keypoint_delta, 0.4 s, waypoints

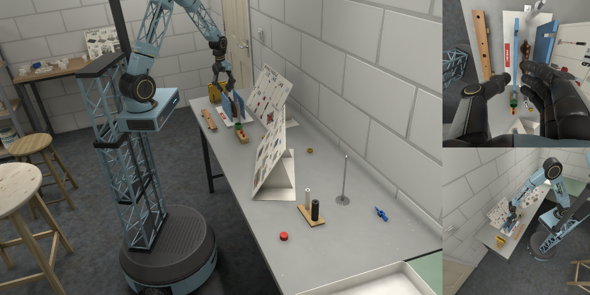R -69 827 2049, 3 100 1, 97 -4 25, 20, tips 0 -23 176, 30 21 178, 0 20 178, -30 21 178. Base. Camera 1034, -6 52 85, 99 11 0

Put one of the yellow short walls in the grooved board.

R504490502495498500486501498t500500500i500500500m500501500r500501500
